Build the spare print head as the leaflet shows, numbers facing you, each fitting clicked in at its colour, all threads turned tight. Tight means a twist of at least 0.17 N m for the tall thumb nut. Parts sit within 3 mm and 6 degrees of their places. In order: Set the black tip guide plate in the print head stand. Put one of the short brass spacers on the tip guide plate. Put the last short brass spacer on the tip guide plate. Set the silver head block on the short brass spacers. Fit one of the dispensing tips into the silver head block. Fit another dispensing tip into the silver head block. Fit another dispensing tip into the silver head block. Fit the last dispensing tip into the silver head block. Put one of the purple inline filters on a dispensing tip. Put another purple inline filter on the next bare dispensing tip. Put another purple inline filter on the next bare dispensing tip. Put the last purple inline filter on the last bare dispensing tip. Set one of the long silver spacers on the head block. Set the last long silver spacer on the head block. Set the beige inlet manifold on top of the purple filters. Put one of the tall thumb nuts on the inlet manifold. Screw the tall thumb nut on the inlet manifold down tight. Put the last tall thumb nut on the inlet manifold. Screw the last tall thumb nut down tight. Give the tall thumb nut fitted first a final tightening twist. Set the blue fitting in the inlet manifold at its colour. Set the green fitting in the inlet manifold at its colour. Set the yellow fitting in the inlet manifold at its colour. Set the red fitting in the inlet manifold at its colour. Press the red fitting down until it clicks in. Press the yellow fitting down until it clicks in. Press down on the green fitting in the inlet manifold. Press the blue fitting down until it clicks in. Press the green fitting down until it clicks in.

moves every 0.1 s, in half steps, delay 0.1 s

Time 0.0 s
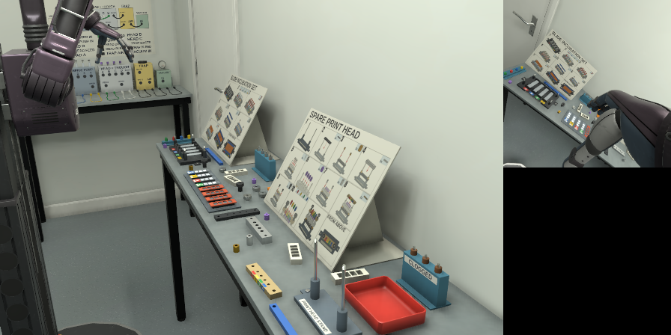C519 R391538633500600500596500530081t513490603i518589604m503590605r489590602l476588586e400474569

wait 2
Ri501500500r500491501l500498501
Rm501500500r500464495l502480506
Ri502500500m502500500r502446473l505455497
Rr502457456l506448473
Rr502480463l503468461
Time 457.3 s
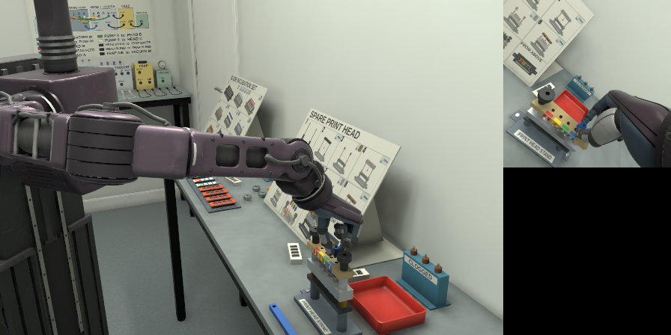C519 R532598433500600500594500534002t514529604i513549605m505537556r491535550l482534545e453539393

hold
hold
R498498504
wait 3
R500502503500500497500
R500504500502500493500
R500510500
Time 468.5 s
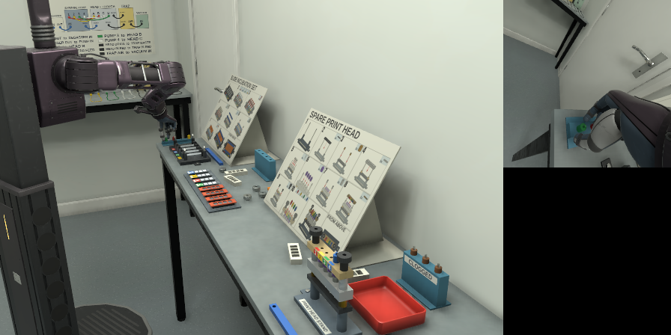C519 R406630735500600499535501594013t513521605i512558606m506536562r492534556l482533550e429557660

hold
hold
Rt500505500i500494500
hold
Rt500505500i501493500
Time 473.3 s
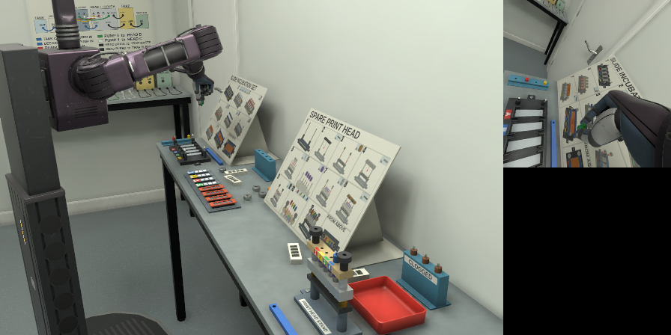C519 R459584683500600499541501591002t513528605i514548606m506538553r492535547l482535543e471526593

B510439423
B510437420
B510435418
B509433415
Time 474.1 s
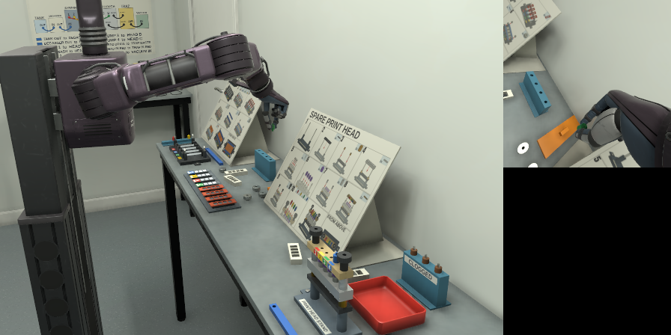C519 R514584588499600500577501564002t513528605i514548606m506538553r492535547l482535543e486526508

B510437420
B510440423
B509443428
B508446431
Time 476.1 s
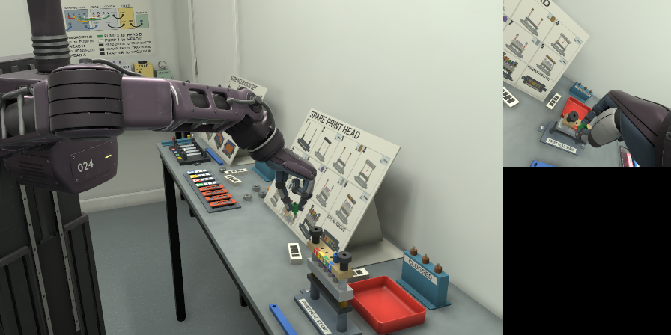C519 R516584449499600500599500511002t514529605i513548606m506538553r491536547l482535543e449526397

R514504492500494500500
R531510480500488500500
R545516467499480499500
R551518461499474499500
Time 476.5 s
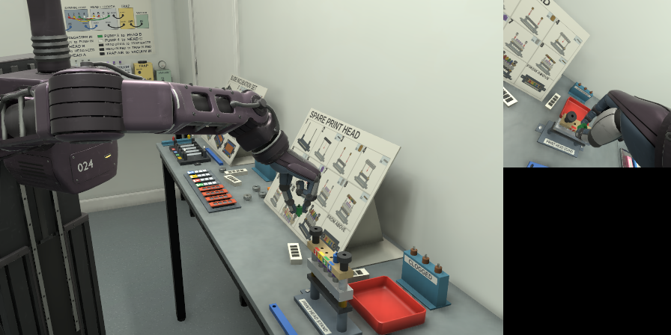C519 R519585447499600500599501515002t514529605i513548606m506538553r491536547l482535543e449528397

R550524463499474499500
R544530468501478499500
R531536480500486497500
R516540491499492499500
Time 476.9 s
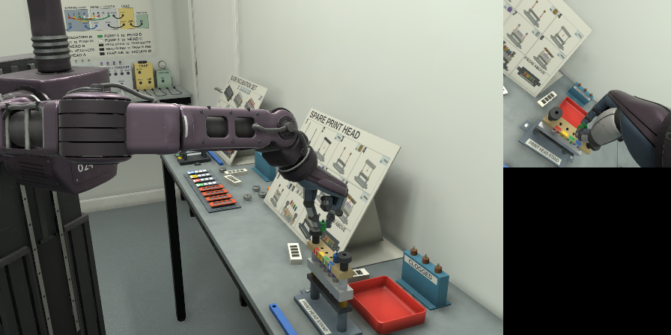C519 R529590440499600500595500530002t514529605i513548606m506538553r491536547l482535543e451535397

R504538499e508520506
R500530503e503512503
R500516503e503504503
R500506503
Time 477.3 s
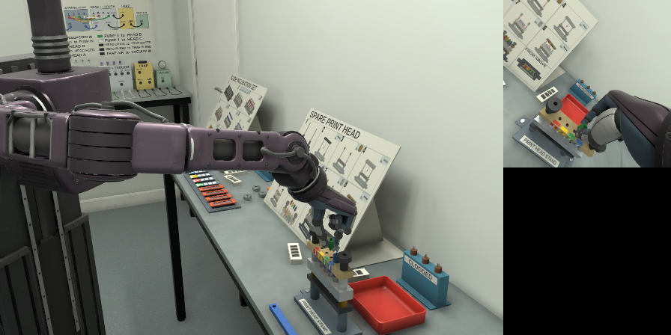C519 R531597438500600500594500534002t514529605i513548606m506538553r491536547l482535543e452539398

Rt500512496
hold
hold
R499502501503500497500
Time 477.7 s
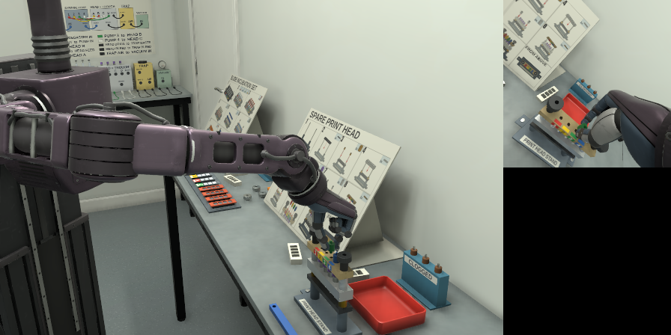C519 R531598438500600500594500534001t513529605i513548606m506538553r491536547l482535543e452540398

R500504500506500497500
R500508500
R500510503
R500514503
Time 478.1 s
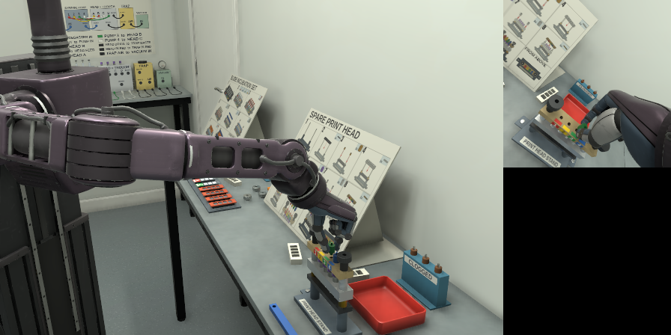C519 R531599438501600502594498534001t513529605i513548606m506538553r491536547l482535543e452541397

R498514504
hold
hold
R500500503
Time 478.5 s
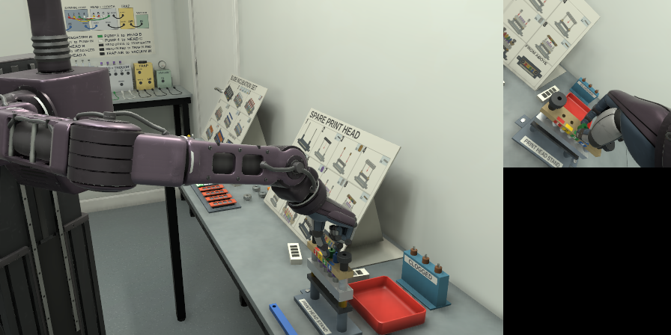C519 R531601438501600502594498534001t513529605i513548606m506538553r491536547l482535543e452542397

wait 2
Rt501506498i501494498
Rt500501500i500499500
Rt500498500i500502500
Rt500496500i500504500
Rt500491500i499511499m500500502r500500501l500500501
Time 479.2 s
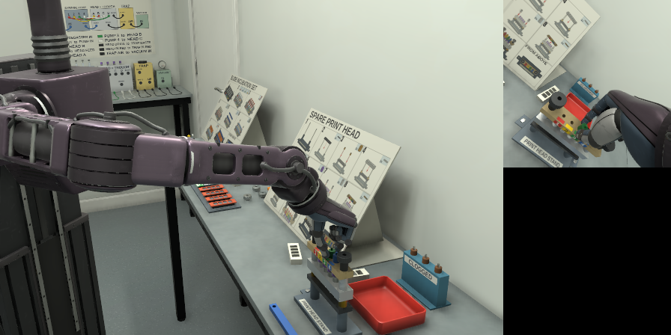C519 R531601438501600502594498534004t512527605i513550606m506538553r491536547l482535543e452543397

Rm500499504r500499504l501498502
Rt500497500i499506500r500499503l500498504
Ri500501500m500499506r500499505l500499503
Ri500499500m499500505r500500503l500500502
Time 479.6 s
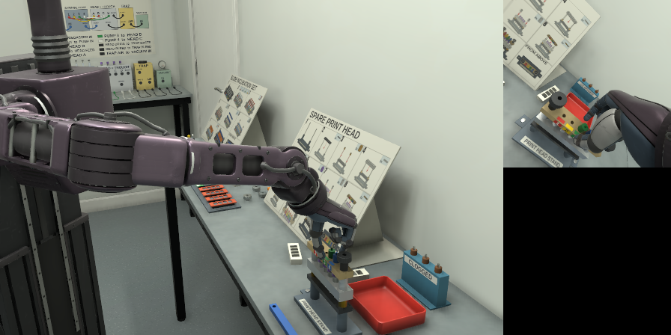C519 R531602438501600502594498534015t512520605i512559606m506536558r491535551l482533546e452543397

Rm500500502r500500503l501500501
Ri500499500m500500502l501500501
Rm500500502l500500501
R499490501r500500501l500500501
R499472501l500500501
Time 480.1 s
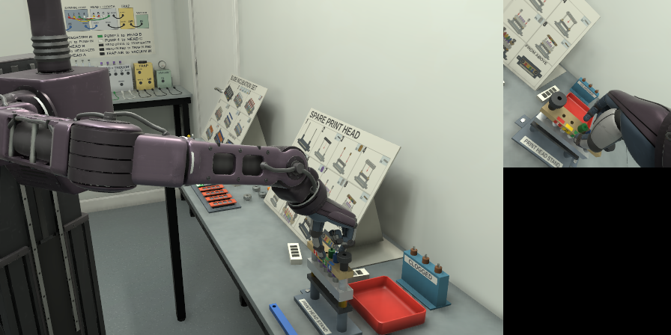C519 R531601438501600502594498534014t512521605i512558606m505536562r491535554l482533548e452543397

R497454503l500500501
R497440506r500499501l500500501
R488440511500504500500l501500501
R475452517500512500500
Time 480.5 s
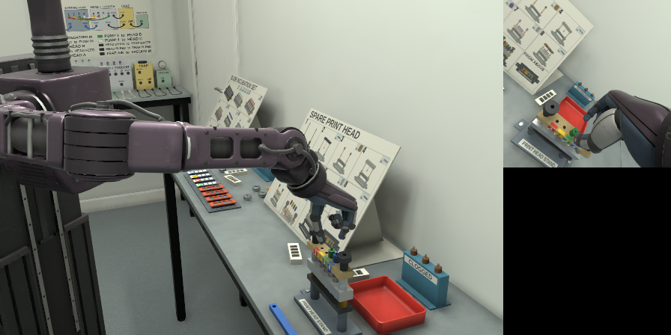C519 R531593438501600502594498534014t512521605i512558606m505536562r491534555l482533549e451539397

R459464524500522500500e485452492
R451474529500532500500e485450495
R443480533499538501500e489452502
R445486534499540501500
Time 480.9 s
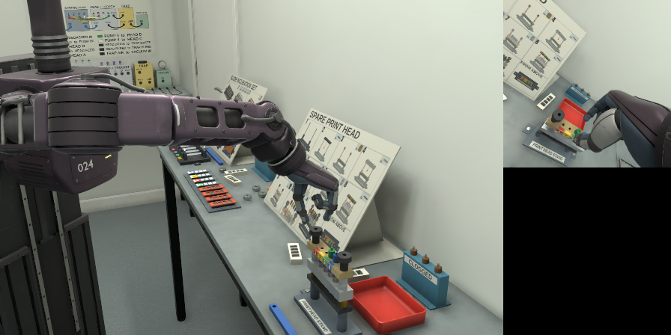C519 R523586442502600502598498518014t512521605i512558606m505536562r491534555l482533550e448530395

R446488533499538501500
R452490530500532500500
R456490526501526501500
R461492525500520503500
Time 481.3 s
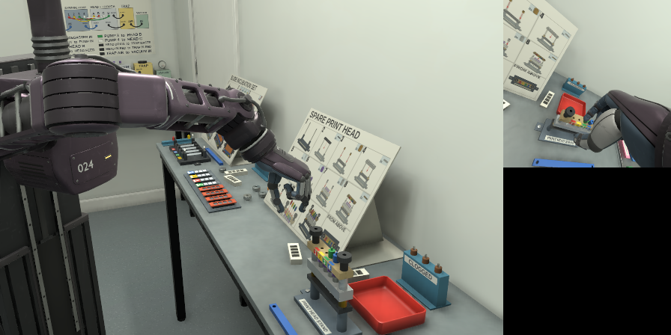C519 R513584448502600501600498495014t512521605i512558606m505536562r491534555l482533550e447524396

R471494519500514503500
hold
R497498506500502500500
R500500503
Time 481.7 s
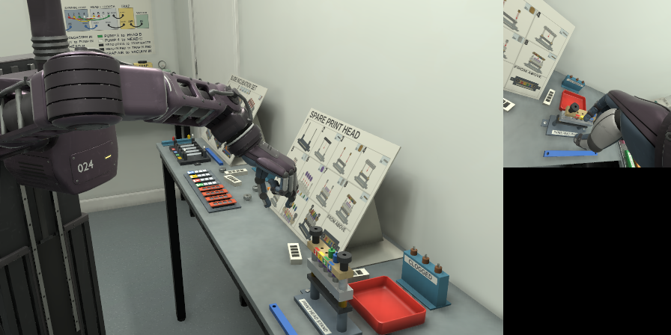C519 R509583450501600501599499486014t512521605i512558606m505536562r491534555l482533550e448522398

hold
hold
B500503504
B499509511
B497516519
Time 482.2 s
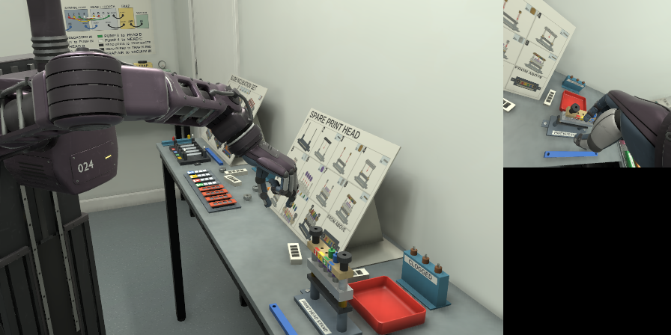C519 R509583451501600501599499487014t512521605i512558606m505536562r491534555l482533550e448522398

B496522527
B495528535
B494534543
B493539549
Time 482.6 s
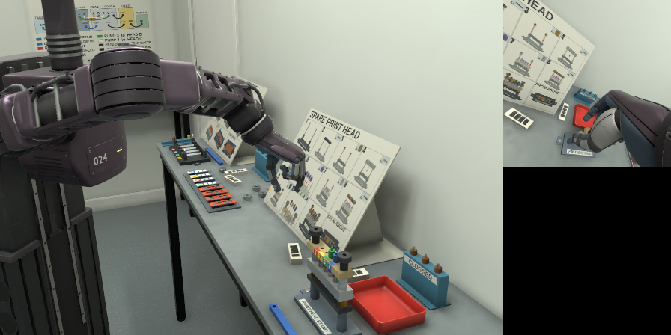C519 R515583472501600501600499496014t512521605i512558606m505536562r491534555l482533550e458522412

B492544556
B491549561
B490553567
B488557572
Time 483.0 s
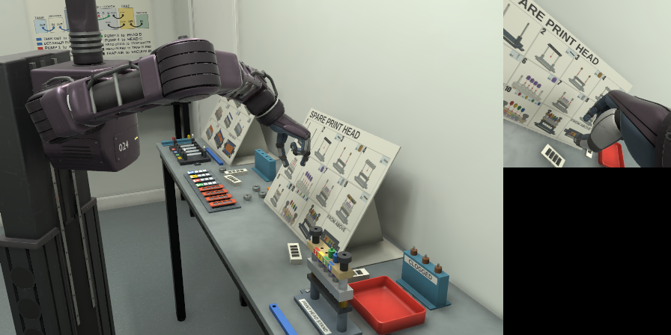C519 R521583512501600502599499513014t512521605i512558606m505536562r491534555l482533550e474522441

B487560576
B487563579
B487564581
B486566584
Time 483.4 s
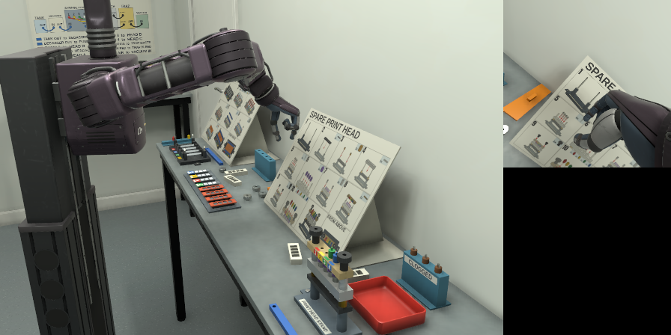C519 R517583567500600502594499535014t512521605i512558606m505536562r491534555l482533550e488522486

B486566584
B485568585
B485566583
B486566583
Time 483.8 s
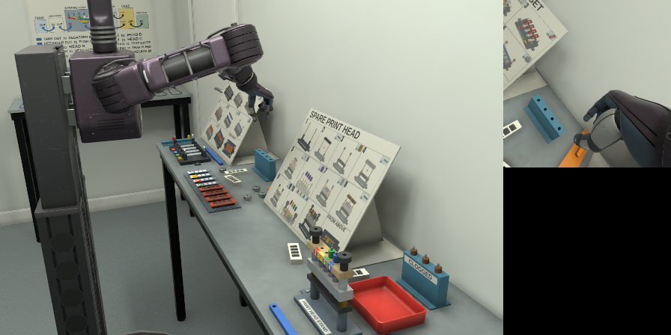C519 R500583624500600502582499557014t512521605i512558606m505536562r491534555l482533550e491522538

B487564581
B487562578
B488558573
R496498496 B489555570
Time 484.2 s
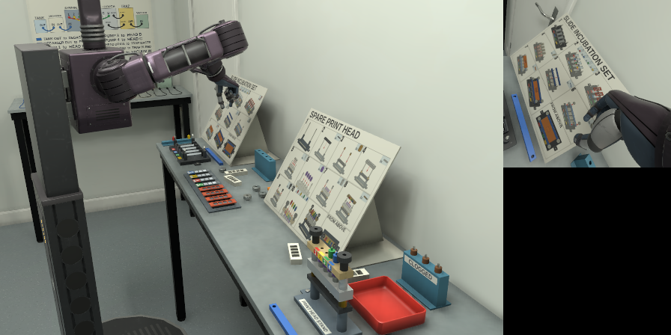C519 R470583673500600501566499575014t512521605i512558606m505536562r491534555l482533550e482522587

B490550564
B491546559
B492542553
B493536546
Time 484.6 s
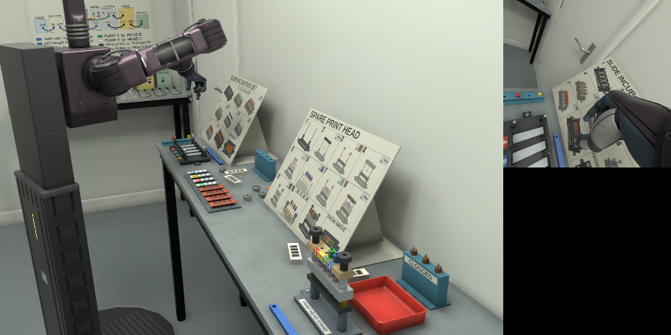C519 R439583705499600501551499586014t512521605i512558606m505536562r491534555l482533550e466522625

B495532539
B496526532
B497519523
B498512516
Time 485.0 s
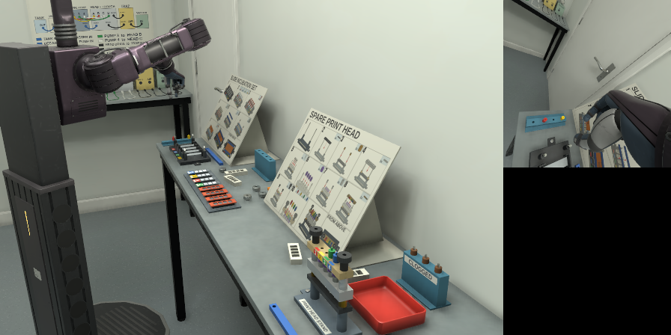C519 R416583722499600501540499592014t512521605i512558606m505536562r491534555l482533550e451522649

B499506507
hold
hold
hold
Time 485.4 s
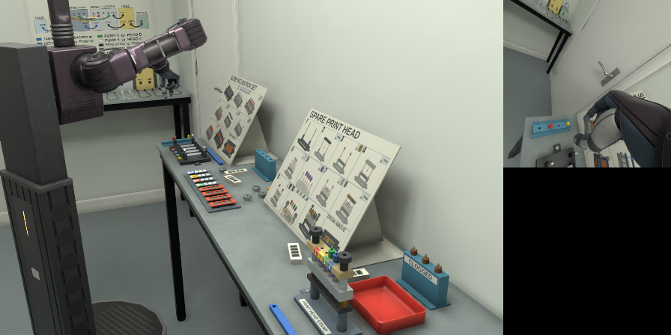C519 R414583724499600501539499592014t512521605i512558606m505536562r491534555l482533550e449522651

hold
hold
R504518510500506500500
R515538522500512500500
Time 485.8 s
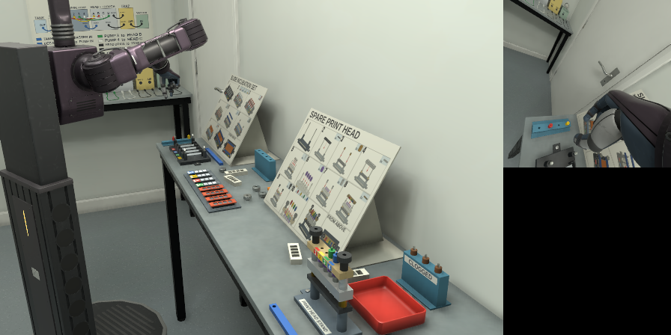C519 R414583724499600501539499592014t512521605i512558606m505536562r491534555l482533550e449522651

R524564538499522499500
R529580547499530499500
R533590551499536499500e472562553
R535592552500540500500e467566552
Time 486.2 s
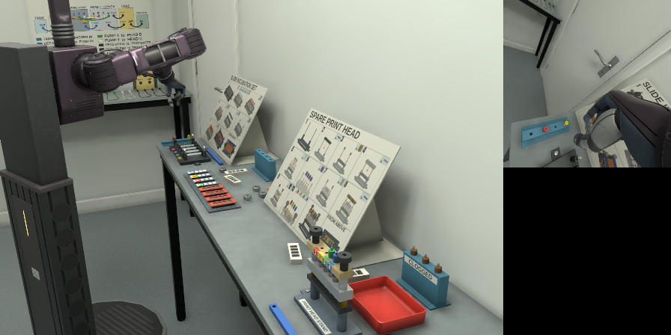C519 R420596731499600501553500585014t512521605i512558606m505536562r491534555l482533550e447530657

R533590548501540499500e461566552
R529588544500536497500e460568545
R524578535500528497500
R517568525500520500500
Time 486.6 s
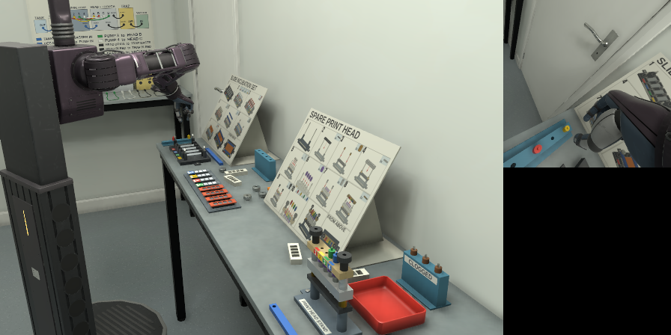C519 R426613740500600500572500569014t512521605i512558606m505536562r491534555l482533550e440543667

R509550513
R503536506501504499500
R500518503
hold
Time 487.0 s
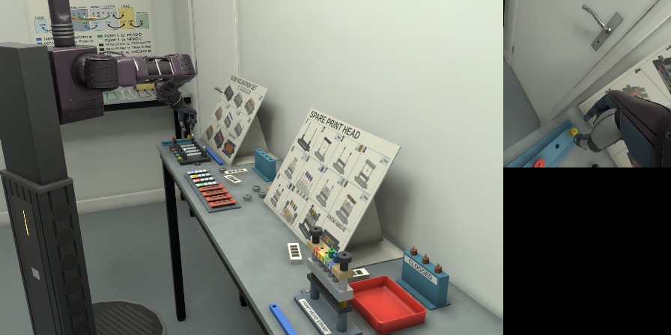C519 R428623743500600500577500564014t512521605i512558606m505536562r491534555l482533550e436552670

hold
hold
R499516499
R497532497e493518504
R497540497e491518502
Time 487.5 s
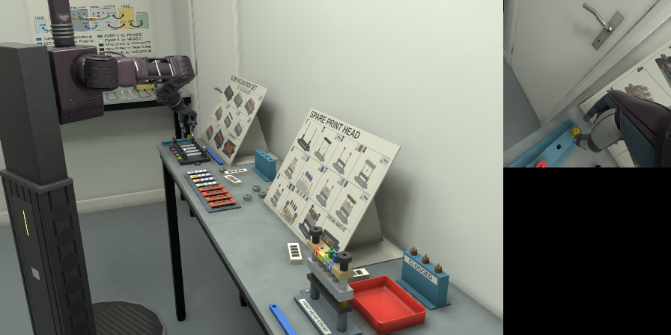C519 R428625743500600500577500564014t512521605i512558606m505536562r491534555l482533550e435553670

R499530499
R499518499
hold
hold
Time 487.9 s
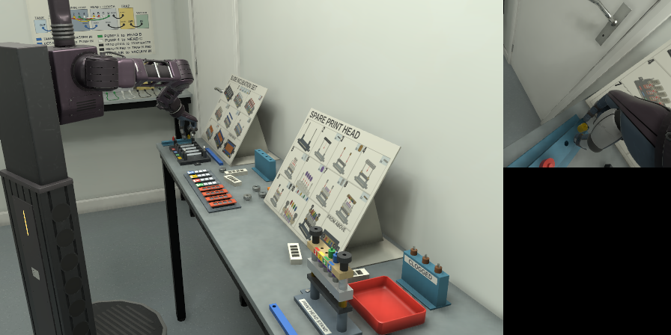C519 R428630743500600500577500564014t512521605i512558606m505536562r491534555l482533550e434556671

hold
Rt500505500i500493500
hold
Rt500505500i500498500
Rt500505500i500500499
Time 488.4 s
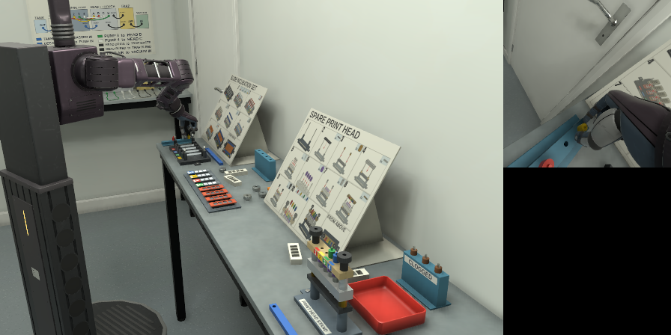C519 R428630743500600500577500564008t513525605i512556606m505536562r491534555l482533550e434556671

Rt500505500
Rt500505500
Rt500505500
Rt500502499i500498499
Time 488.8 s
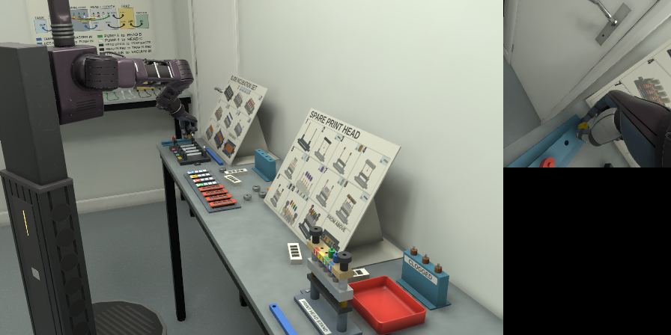C519 R428630743500600500577500564004t513529605i512556605m505536562r491534555l482533550e434556671

Rt500506498i501493499m500500499r500500499
Rt501510496i502489497m500500497r500500497l500500498
hold
Rt501510497m500500497
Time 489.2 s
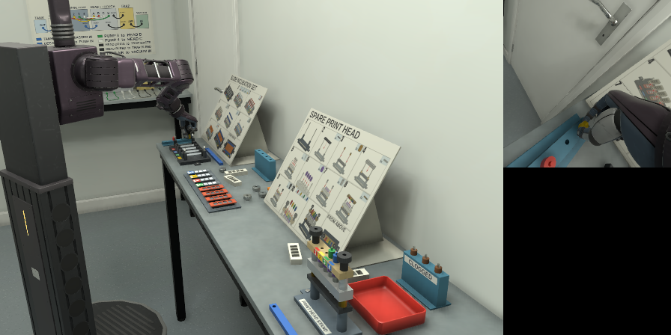C519 R428631743500600500577500564000t513532604i513552605m505536560r491534554l482533549e434556671

R497496500t501509497m500500497r500500498l501500498
R497480500r500500498
R496460498500498500500i501492498m500500497r500500498l501501498
R493436493500488500500
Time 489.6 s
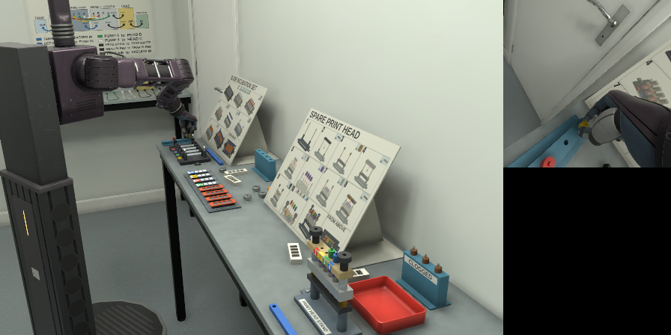C519 R428628743500600500577500564000t513533604i513552605m505536557r492534551l483533546e434556671

R489422488500476500500m500500497r500500498l500500498
R486416485500466500500
R485422484500462500500e532436470
R484428485499458501500m500501499r500501498l500501499
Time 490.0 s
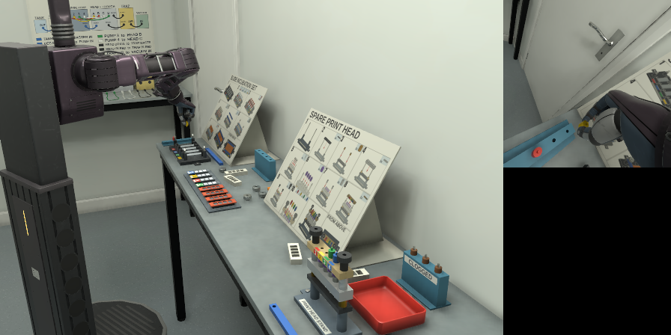C519 R426614741500600500565499576000t513533604i513552605m506537554r492534549l482533544e440546667

R484432485499458501500
R484434485500458500500
R485436484500458500500
R485436484500458500500
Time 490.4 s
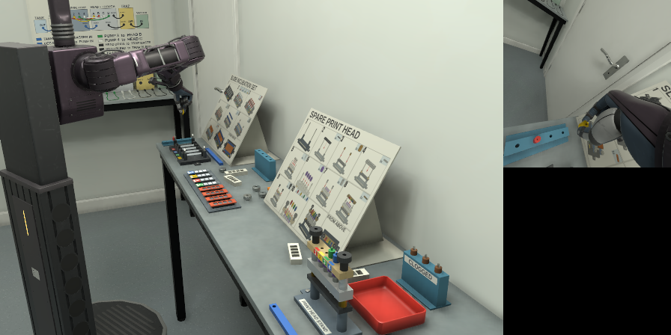C519 R424601738500600500542500591000t513533604i513552605m506537553r492534548l482534544e445536661

R484434485500458500500
R482434484500460500500
R484434485500460500500e510462472
R484436485499464501500
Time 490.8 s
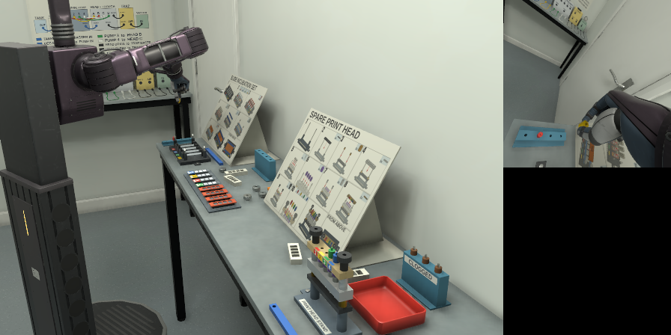C519 R421588735500600500515499599000t513533604i513552605m506537553r492534548l482534543e449529654

R485440487499470501500
R486448488500476500500
R488458490500482500500
R490476493500490500500
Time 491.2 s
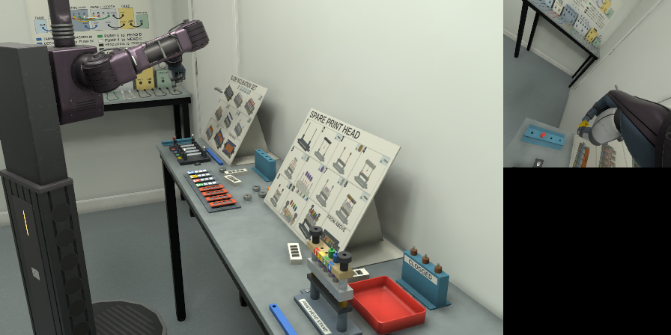C519 R419577732500600500495500600000t513533604i513552605m506537553r492534548l482534543e450523650

R494490497
hold
hold
B500498498
B501494493
